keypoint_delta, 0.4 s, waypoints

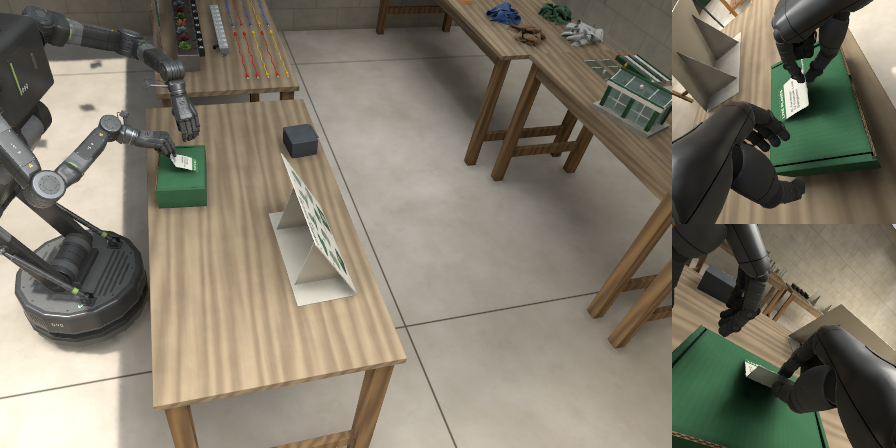R -475 1187 1518, 47 88 8, 88 -47 8, 0, tips 15 41 124, 17 53 125, 6 45 63, -10 43 56, -22 42 51. L -462 1180 1643, -2 100 3, -50 -3 86, 50, tips 15 -14 125, 21 -79 126, 4 -79 126, -12 -80 122, -27 -82 109. Base. Camera 1324, 6 70 72, 100 -9 0

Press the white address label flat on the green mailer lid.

R489531496501500500501500500t501508498i501493497m500499501r500499500l501500501 L514534417500501501500501501t500500500r500500500l500500500 B500500500
